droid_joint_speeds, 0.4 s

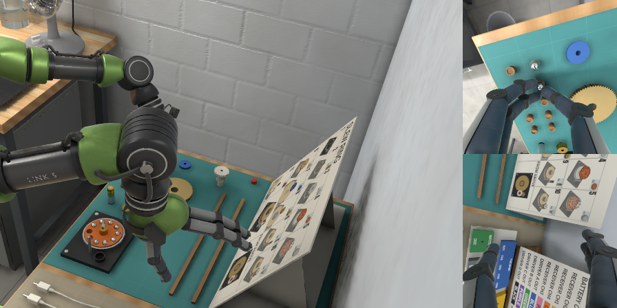R joints -17 20 88 0 -109 0, 639 -47 234, 59 19 -78, 75 23 62, 126, tips 0 -75 146, 12 74 147, -12 74 147. L joints 36 -7 85 39 -62 105, 407 381 21, 0 0 -100, 91 -42 0, 3, tips 0 11 146, 12 -12 147, -12 -6 146. Torso joints 839. Camera 736 -550 854, -11 77 -62, 97 23 11

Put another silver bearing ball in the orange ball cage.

[0.00, 0.00, 0.00, 0.00, 0.00, 0.00, 0.00, 0.000, 0.000, 0.000, 0.000, 0.000, 0.000, 0.000, 0.000, 0.000, -0.01, -0.04, 0.22, -0.02, -0.28, -0.04, 1.00, 0.000, 0.002, 0.000, 0.000, 0.000, 0.000, 0.000, 0.000, 0.000, 0.000]
